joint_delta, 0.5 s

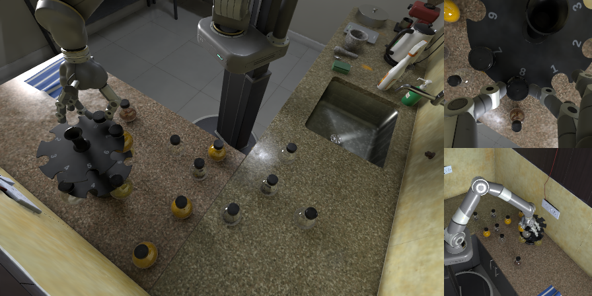R joints -34 34 -37 101 23 58 -1, 637 102 262, 11 16 -98, 81 -59 0, 33, tips 0 -30 175, 30 95 176, 0 26 178, -30 94 176. Torso joints 871. Camera 659 682 840, -39 -39 -83, -80 59 10

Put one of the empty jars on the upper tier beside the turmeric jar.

R381492428549530441746485t500514496i500500500m500478492r500500500
